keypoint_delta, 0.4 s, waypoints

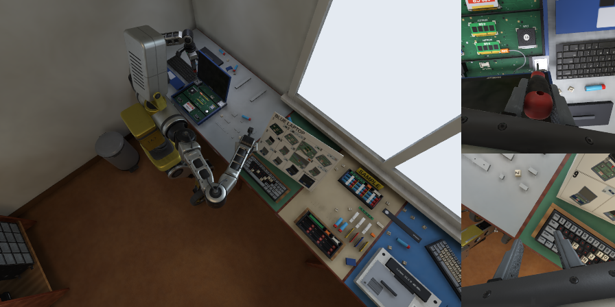R 56 1095 511, 1 97 26, 100 1 -5, 48. L -273 1074 1136, -2 100 -1, -41 0 91, 32. Base. Camera 1268, -2 91 41, 100 2 0

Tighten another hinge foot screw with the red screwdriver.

R500500500 L500499501479501464527501530 B500500500
